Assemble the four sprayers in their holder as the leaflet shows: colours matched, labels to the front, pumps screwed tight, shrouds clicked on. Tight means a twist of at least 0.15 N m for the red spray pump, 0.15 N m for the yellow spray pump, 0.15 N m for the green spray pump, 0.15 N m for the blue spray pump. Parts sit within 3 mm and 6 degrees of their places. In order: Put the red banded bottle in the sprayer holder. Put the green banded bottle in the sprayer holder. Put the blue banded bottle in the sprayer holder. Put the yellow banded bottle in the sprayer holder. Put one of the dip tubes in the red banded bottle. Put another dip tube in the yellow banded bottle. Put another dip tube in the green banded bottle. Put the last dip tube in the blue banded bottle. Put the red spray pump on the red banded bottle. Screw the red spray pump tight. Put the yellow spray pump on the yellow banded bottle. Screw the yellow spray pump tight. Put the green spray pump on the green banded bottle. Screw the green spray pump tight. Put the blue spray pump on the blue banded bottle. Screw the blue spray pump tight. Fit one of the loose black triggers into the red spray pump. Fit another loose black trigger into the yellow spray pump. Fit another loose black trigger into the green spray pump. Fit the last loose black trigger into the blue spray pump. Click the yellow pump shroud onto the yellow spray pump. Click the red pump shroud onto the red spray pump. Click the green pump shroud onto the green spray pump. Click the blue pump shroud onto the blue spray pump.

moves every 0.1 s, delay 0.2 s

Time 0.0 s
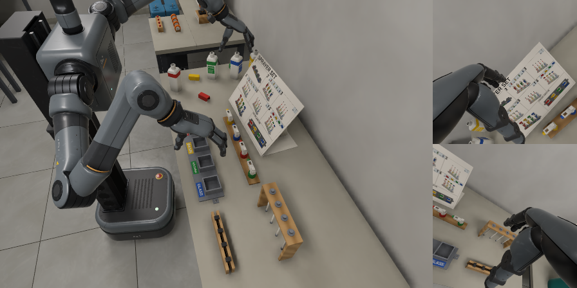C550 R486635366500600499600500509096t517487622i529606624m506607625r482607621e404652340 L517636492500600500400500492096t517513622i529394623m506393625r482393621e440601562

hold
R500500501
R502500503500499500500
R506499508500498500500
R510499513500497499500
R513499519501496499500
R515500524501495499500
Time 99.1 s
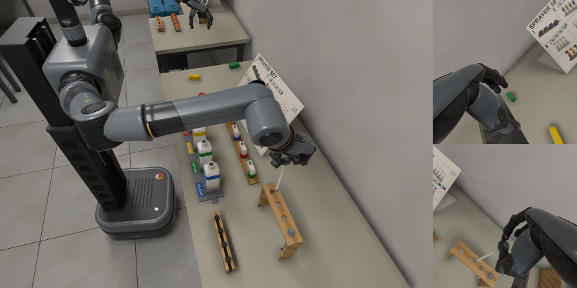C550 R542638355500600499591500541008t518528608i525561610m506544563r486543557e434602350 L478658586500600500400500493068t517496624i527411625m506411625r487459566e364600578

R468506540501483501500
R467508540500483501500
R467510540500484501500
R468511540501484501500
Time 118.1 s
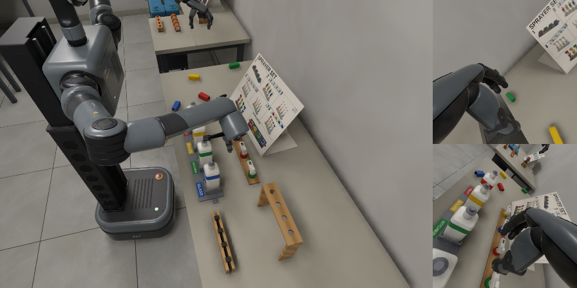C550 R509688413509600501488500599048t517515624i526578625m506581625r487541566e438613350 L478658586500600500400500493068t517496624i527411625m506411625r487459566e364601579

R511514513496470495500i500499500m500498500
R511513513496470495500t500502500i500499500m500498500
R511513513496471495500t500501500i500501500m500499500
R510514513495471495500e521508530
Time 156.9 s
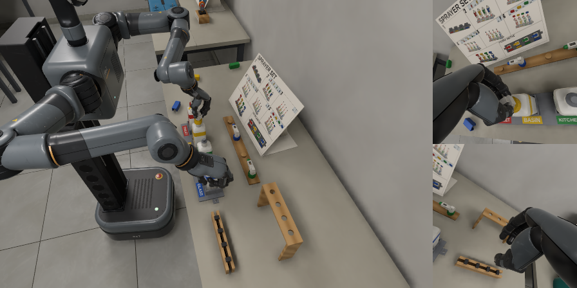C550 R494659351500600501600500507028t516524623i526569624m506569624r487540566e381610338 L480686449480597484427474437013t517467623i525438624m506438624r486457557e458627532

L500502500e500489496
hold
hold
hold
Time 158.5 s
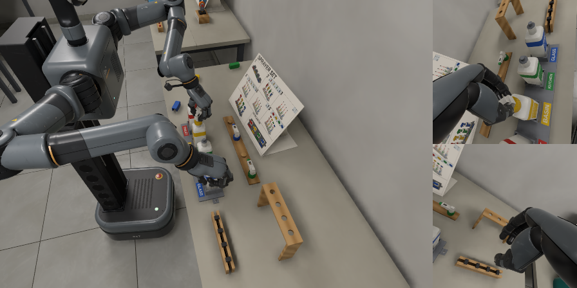C550 R494659352500600501600500507028t516524623i526569624m506569624r487540566e381610338 L479687449485598512420481557013t517467623i525438624m506438624r486457557e452619546

L499502501499551500500
L499502501499551500500
L499502501500551500500
L499502501500550501500
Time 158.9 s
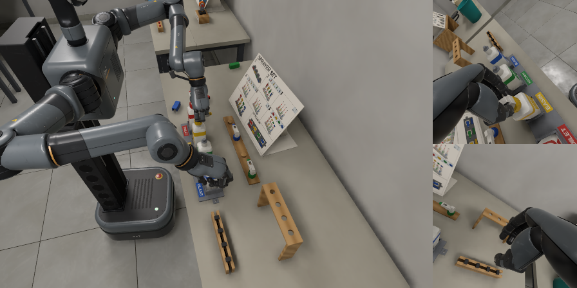C550 R494659352500600501600500507028t516524623i526569624m506569624r487540566e381610338 L479687449499598518483482597013t517467623i525438624m506438624r486457557e451619549

L499502501500550501500e510513479
L499502501500547500500
L499502501500541500500
L500502501500530501500
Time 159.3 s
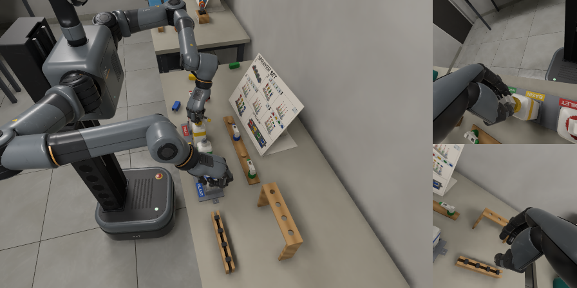C550 R494659352500600501600500507028t516524623i526569624m506569624r487540566e381610338 L479687449512598514554481582013t517467623i525438624m506438624r486457557e454624542

L500502501501520501500
L500502501501510500500
hold
hold
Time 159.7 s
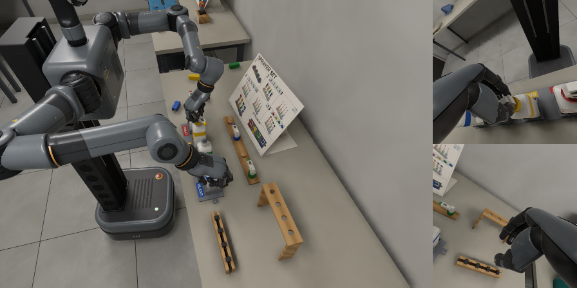C550 R494659352500600501600500507028t516524623i526569624m506569624r487540566e381610338 L479687449517598509582481555013t517467623i525438624m506438624r486457557e457627535

L501501501t502481494i499512496m500510496
L501500501t501494498i500504499m500503499e501496499
L500495501t500501500i500499500m500499500
L500489501500499500500t500501500i500499500m500499500
L500483500500493500500t500501500i500498500m500498500
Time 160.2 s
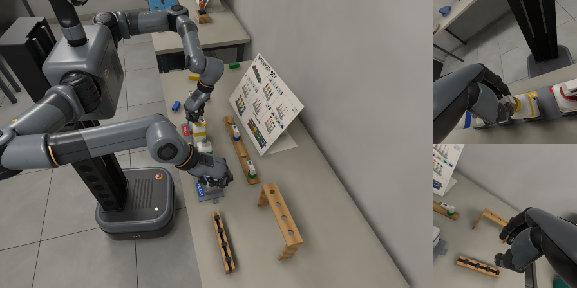C550 R494659352500600501600500507028t516524623i526569624m506569624r487540566e381610338 L479687449517598509582481554014t517468623i525438624m506438624r486457557e457626535

L500482500500483499500t500502500i500498500m500498500
L500489499500468499500t500506500i501494500m500494500r500501502
L501496499501456500500t500509500i501492500m500492500r500501505e491486521
L502499500501451500500r500501505e490482520
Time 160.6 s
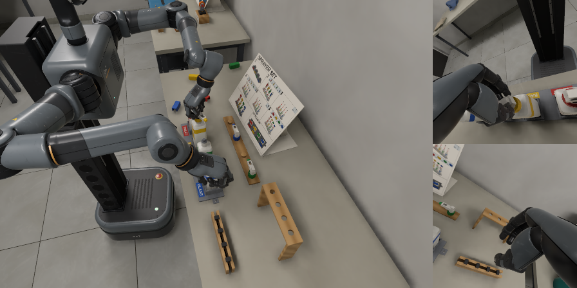C550 R494659352500600501600500507028t516524623i526569624m506569624r487540566e381610338 L479681449516598511574480564019t517470623i525435625m506435625r486457557e456623537

L502500500500449500500r500501506
L501500499500449500500r500501505
L501500499500449500500r500501504e492480508
L501500500501449500500
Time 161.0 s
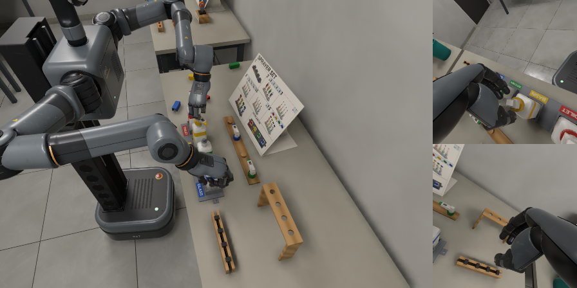C550 R494659352500600501600500507028t516524623i526569624m506569624r487540566e381610338 L479680449504598520513479597035t517479623i526428625m506428625r487459562e452616545

L501500500501449500500r500500501
L502500501500449500500r500500501
L502500501500449500500
L501501501500449501500e506495483
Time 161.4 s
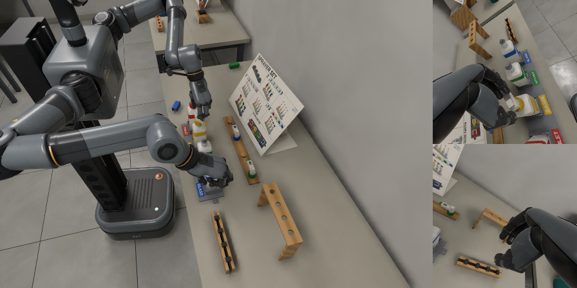C550 R494659352500600501600500507028t516524623i526569624m506569624r487540566e381610338 L479680449487598518441478578036t517479623i526427625m506427625r487460566e450610547

L501500501500449501500
L501500501501449501500
L500500501501449501500e507494475
L500500501500451501500
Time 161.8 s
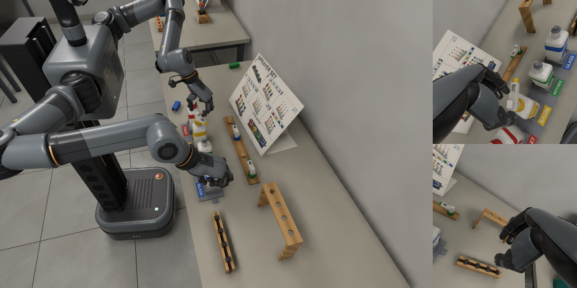C550 R494659352500600501600500507028t516524623i526569624m506569624r487540566e381610338 L479680449477597502404477514036t517479623i526427625m506427625r487460567e452608541

L500500502500457501500
L499500501501474501500
hold
hold
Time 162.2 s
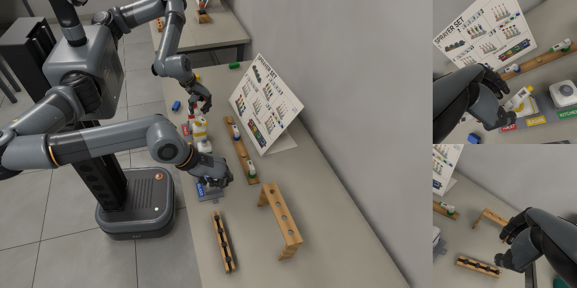C550 R494659351500600501600500507028t516524623i526569624m506569624r487540566e381610338 L480680449480597485419475447036t517479623i526427625m506427625r487460567e455607531

hold
L501506501500501500500t500496500i500505500m500505500
L501513501500502500500
L501516500i500505500m500505500
